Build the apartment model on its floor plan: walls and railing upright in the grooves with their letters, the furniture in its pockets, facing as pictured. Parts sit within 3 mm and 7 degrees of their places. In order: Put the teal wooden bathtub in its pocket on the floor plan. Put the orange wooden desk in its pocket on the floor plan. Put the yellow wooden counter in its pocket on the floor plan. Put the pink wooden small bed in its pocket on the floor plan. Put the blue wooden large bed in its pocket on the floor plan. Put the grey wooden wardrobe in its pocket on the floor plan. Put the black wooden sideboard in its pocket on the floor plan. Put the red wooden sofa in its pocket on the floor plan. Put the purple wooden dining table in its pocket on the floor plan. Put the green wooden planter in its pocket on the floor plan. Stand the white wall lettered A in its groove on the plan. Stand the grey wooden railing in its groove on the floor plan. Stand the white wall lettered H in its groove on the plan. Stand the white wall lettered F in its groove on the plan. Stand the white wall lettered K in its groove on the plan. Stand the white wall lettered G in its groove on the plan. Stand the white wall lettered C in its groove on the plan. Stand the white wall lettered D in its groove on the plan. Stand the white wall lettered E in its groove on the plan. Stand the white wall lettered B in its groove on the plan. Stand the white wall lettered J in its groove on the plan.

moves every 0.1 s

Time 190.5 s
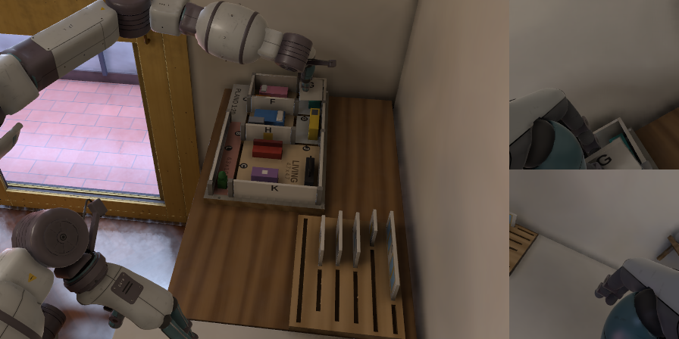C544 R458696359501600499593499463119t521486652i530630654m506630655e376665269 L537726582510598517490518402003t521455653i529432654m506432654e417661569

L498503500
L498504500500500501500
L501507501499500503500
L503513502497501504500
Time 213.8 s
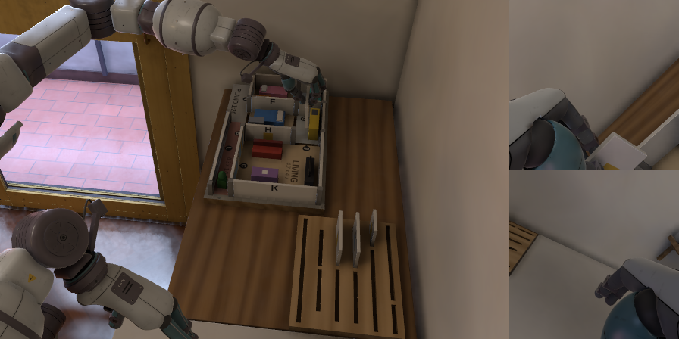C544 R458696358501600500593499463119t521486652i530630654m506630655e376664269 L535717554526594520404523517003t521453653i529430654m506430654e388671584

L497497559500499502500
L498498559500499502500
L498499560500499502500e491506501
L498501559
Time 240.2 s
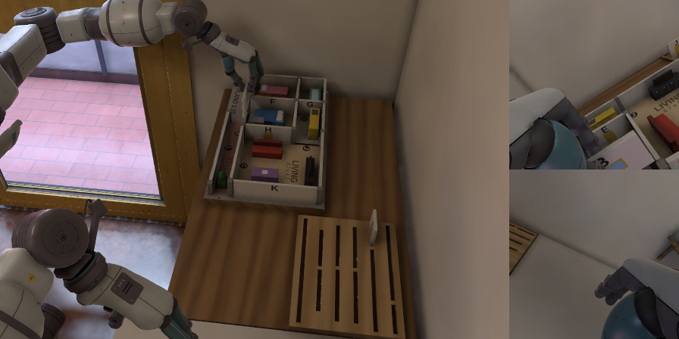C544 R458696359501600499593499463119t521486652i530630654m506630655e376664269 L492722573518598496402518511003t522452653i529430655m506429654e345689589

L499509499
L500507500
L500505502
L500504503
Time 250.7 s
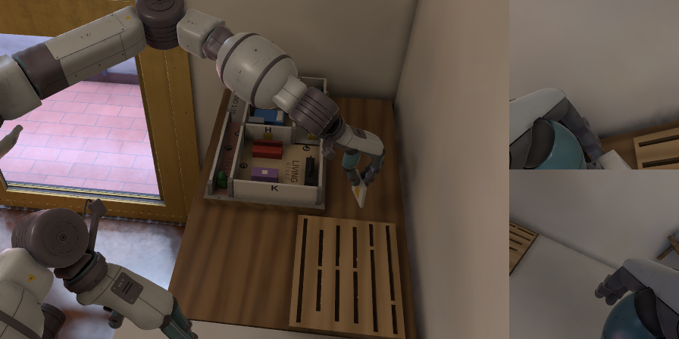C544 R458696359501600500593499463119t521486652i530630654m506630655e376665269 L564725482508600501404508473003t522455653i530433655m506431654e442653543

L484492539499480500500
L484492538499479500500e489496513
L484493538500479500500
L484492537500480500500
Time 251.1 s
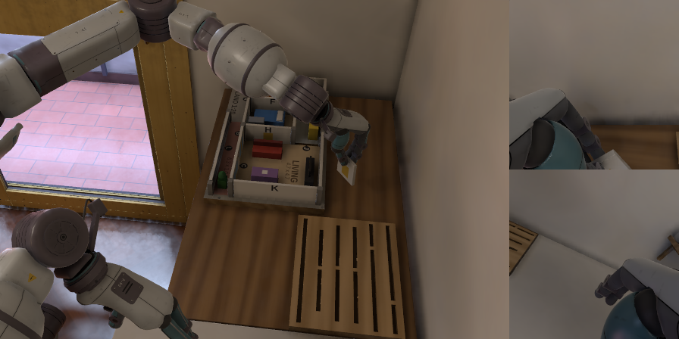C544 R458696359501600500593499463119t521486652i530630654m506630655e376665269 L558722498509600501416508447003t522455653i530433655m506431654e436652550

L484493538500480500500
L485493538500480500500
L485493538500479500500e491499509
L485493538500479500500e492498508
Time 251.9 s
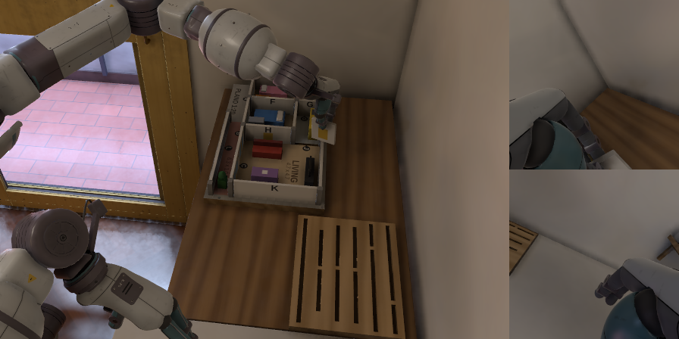C544 R458696358501600500593499463119t521486652i530630654m506630655e376665269 L545717529509599505457509410003t521455653i530433655m506431654e428653558

L485499538500480500500
L486501535500481500500
L487505531501482500500
L491510523501487500500e499502501
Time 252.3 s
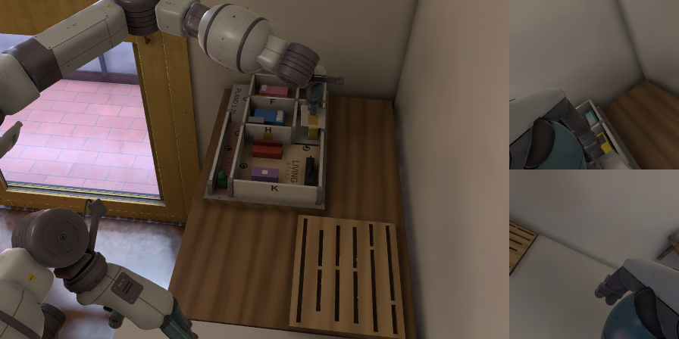C544 R458696359501600499593499463119t521486652i530630654m506630655e376664269 L539717543508599507482508402003t521455653i530433655m506431654e425655561

L494512515501492500500
L497508507
hold
hold
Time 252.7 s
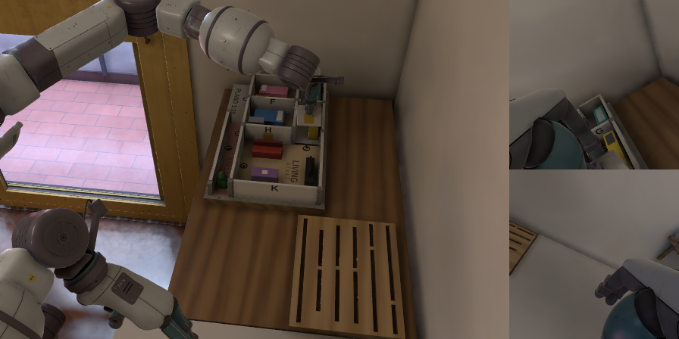C544 R458696359501600499593499463119t521486652i530630654m506630655e376665269 L537720547508599508489509401003t521455653i530433655m506431654e425656561

hold
hold
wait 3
L501502500497497500500
L501505501495495500500
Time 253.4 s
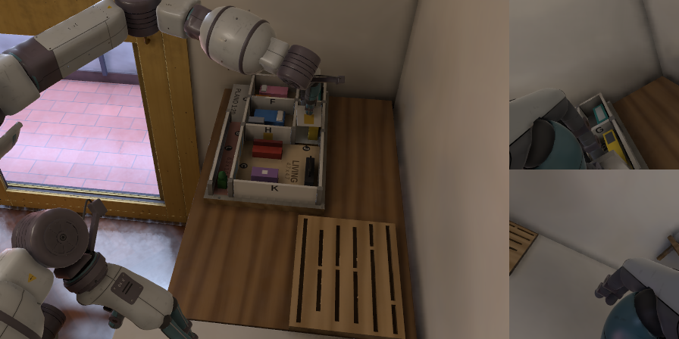C544 R458696358501600499593499463119t521486652i530630654m506630655e376665269 L537721547508600506491507401003t521455653i530433655m506431654e425656561

L500507501496496500500
L499507500
L498505500t504478492i499517493
L498504500
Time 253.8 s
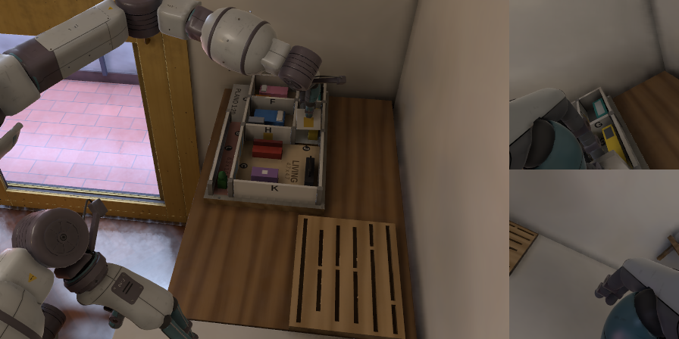C544 R458696359501600499593499463119t521486652i530630654m506630655e376665269 L537723547508600504494504400003t522455653i530433655m506431654e425656561

L499505501499500501500
L501508501499500502500
L504513502497500504500
L505518502496500505500e509500492
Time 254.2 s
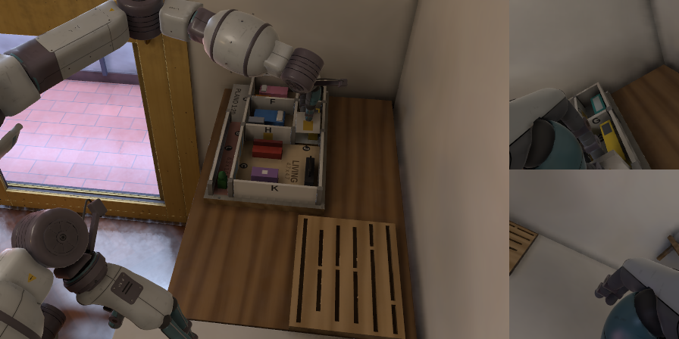C544 R458696358501600499593499463119t521486652i530630654m506630655e376664269 L537727547504600501494501400003t522455653i530433655m506431654e426657560

L504521503494500505500
L503521504493500504500
L501520505493500502500
L500515504495500500500
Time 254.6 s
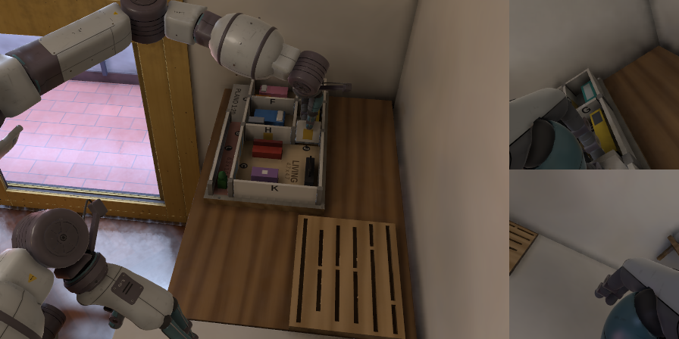C544 R458696359501600499593499463119t521486652i530630654m506630655e376664269 L538736548499600492494492401003t522455653i530433655m506431654e428659559

L500509502497500500500
hold
hold
hold
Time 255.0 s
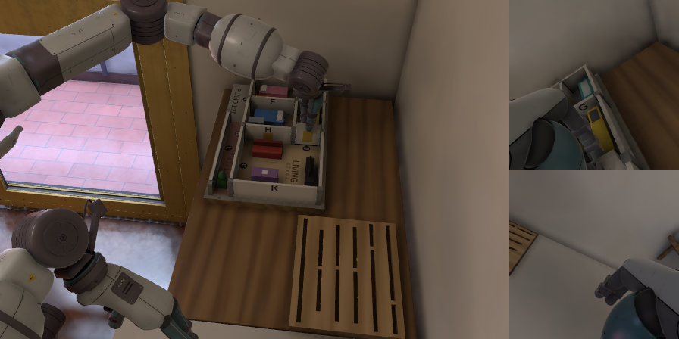C544 R458696358501600499593499463119t521486652i530630654m506630655e376664269 L538737548499600490494490401003t522455653i530433655m506431654e428660559

hold
L499501501500500499500
L499503500500501499500
L500505500
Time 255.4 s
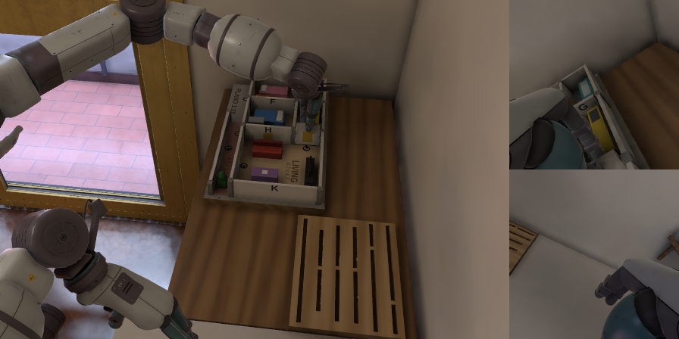C544 R458696359501600499593499463119t521486652i530630654m506630655e376664269 L538738549500600490493490401003t522455653i530433655m506431654e428660560

L500505500
L500503501
L500501502
L500501503502500499500
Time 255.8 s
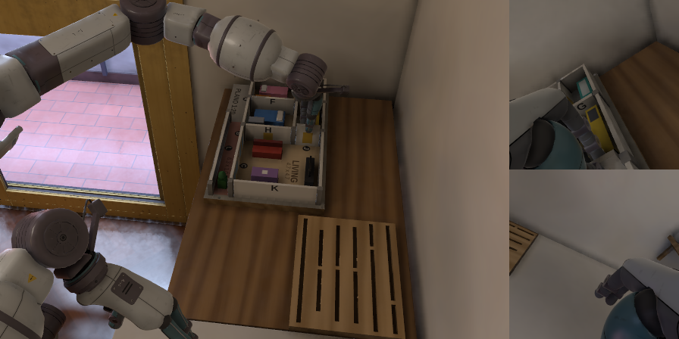C544 R458696358501600499593499463119t521486652i530630654m506630655e376664269 L538739549500600491493491401003t522455653i530433655m506431654e428660560

L500501502505500499500
L500501498507500499500
L500500494509500499500
L499501493509500499500e506496493
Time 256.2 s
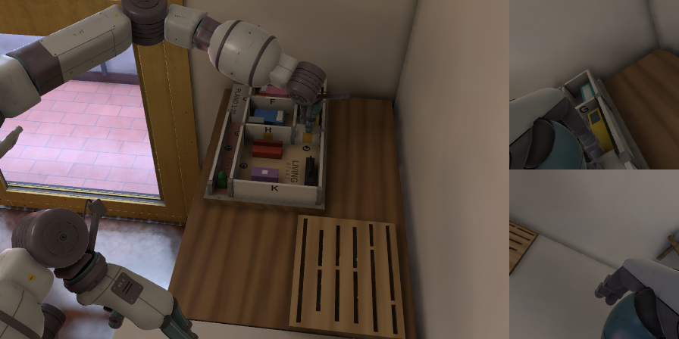C544 R458696358501600499593499463119t521486652i530630654m506630655e376664269 L538739549501600501493501400003t522455653i530433655m506431654e429660559

L499502493507500499500
L500504495
L500505498
L500504499
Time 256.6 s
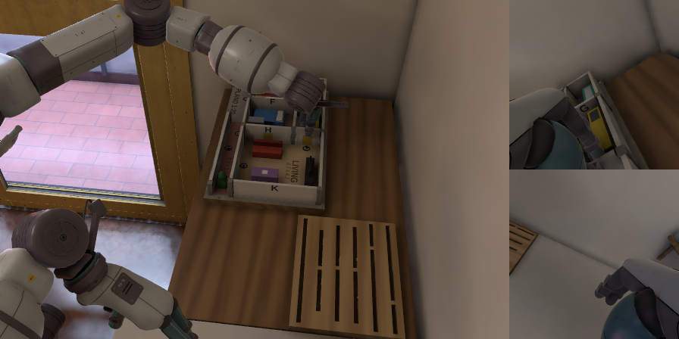C544 R458696359501600499593499463119t521486652i530630654m506630655e376664269 L538741547502600505493505400003t522455653i530433655m506431654e430660557

L500502499
hold
Lt504478492i499518492
hold
Lt504480493i499516493m500505498
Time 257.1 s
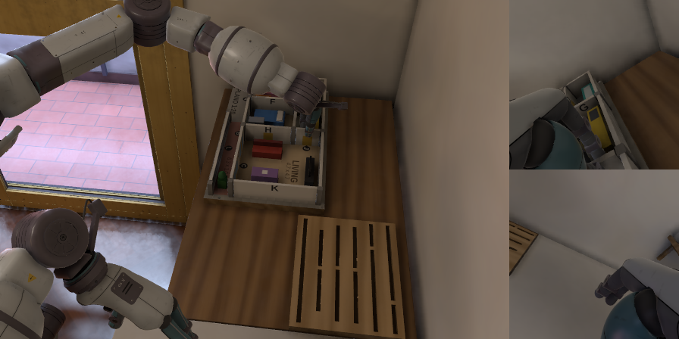C544 R458696359501600499593499463119t521486652i530630654m506630655e376664269 L538741547502600505493505400003t522455653i531433655m506431654e431660557

L500501500t502491497i499507497m500502499
L500502500t499500500i499500500m500499500
Lt500501500i500499500
L500501501i500499500m500499500
L500500501t500500499i500499500m500499500
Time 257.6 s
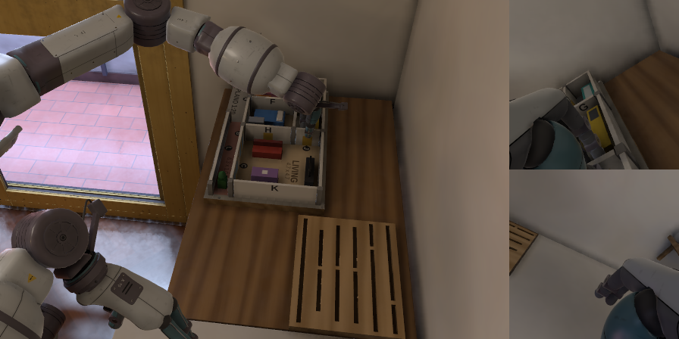C544 R458696358501600499593499463119t521486652i530630654m506630655e376664269 L538741547502600505493505400007t522457653i530431655m506429654e431660557

L500498500t500501500i500498500m500498500
L498492500500501500500t500505500i500493500m500495500
L495483501500503500500t500502500i500496499m500499500
L484476505499508500500t500504500i500495500m500497500
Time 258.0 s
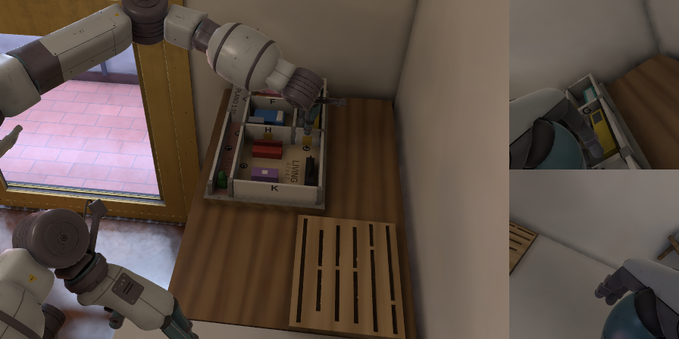C544 R458696358501600500593499463119t521486652i530630654m506630655e376664269 L537737547502600505490505401014t521460653i530426654m506426654e429659558

L472472510499514500500t500505500i500494500m500494500
L461473515499518501500t500508500i500491500m500491500
L458476515499520501500t500510500i499490500m500489500
L457480514499520501500t500511500i499489500m500489500
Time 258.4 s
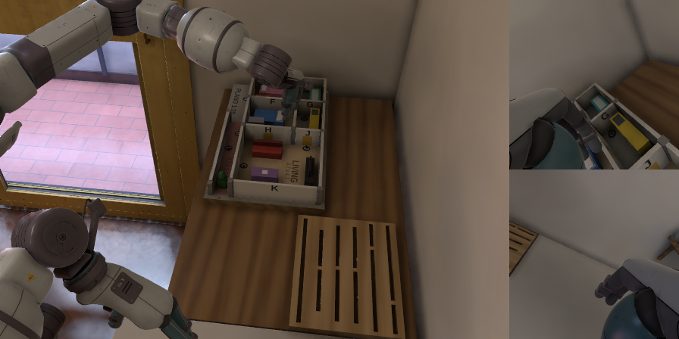C544 R457696359501600500593499463119t521486652i530630654m506630655e376664269 L522726553503600504466504406033t521469653i530416655m506416654e410662573

L458482514499521501500t500511500i500490500m500489500
L458483515499521501500t500507500i500493500
L458484515499521501500t500503500e437529524
L457485515499520501500
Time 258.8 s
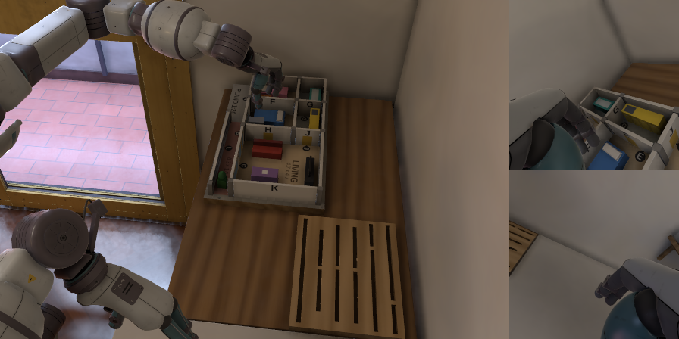C544 R458696358501600500593499463119t521486652i530630654m506630655e376664269 L505720558503600503440504420050t521478653i530407655m506407654e386672585

L458485515499520501500
L458484515499521501500
L458485515499521501500e442529507
L458485515499521501500e447525503
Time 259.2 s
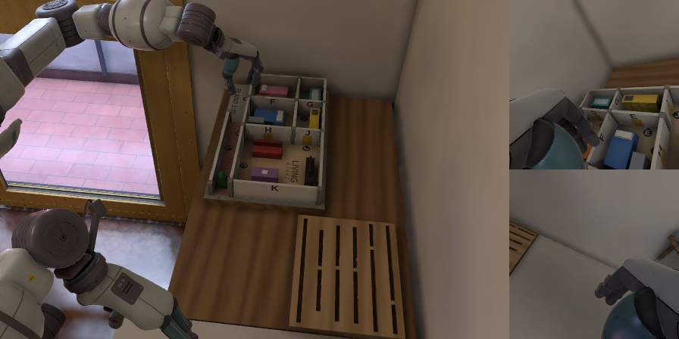C544 R458696358501600500593499463119t521486652i530630654m506630655e376665269 L488714564503600502420503441050t521478653i530407655m506407654e362683589

L458486515499520501500e446514502
L459485515500520501500e450508500
L461486514500519501500e455510498
L469488511499515501500e469514496
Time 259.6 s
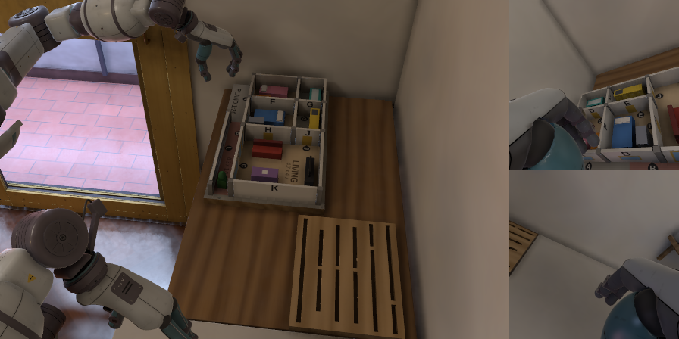C544 R458696358501600500593499463119t521486652i530630654m506630655e376665269 L471708570503600502407503464050t521478653i530407655m506407654e342689589

L478492508499511502500
L489496504499506501500
L496499502
L500500500
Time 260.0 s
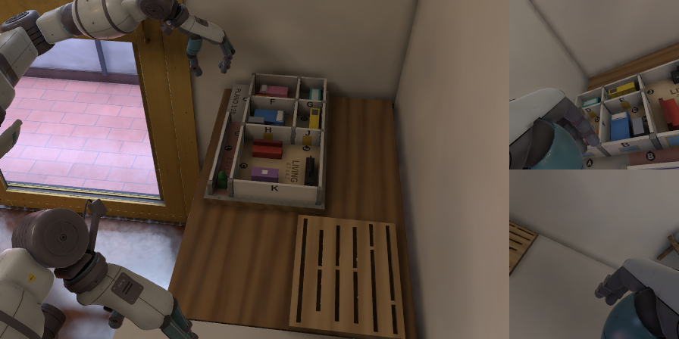C544 R458696359501600499593499463119t521486652i530630654m506630655e376665269 L467706572502600501404502471050t521478653i530407655m506407654e335691588

L500500500500500501500
hold
hold
hold
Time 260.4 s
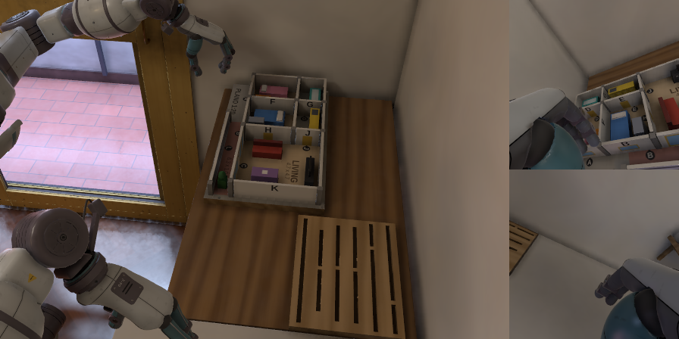C544 R458696359501600499593499463119t521486652i530630654m506630655e376664269 L467706572501600501404502472050t521478653i530407655m506407654e336691589

hold
hold
hold
hold
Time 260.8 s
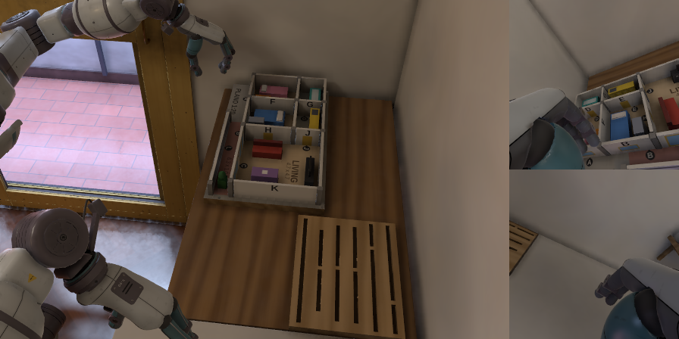C544 R458696359501600499593499463119t521486652i530630654m506630655e376664269 L467706572501600501404502472050t521478653i530407655m506407654e336691589

hold
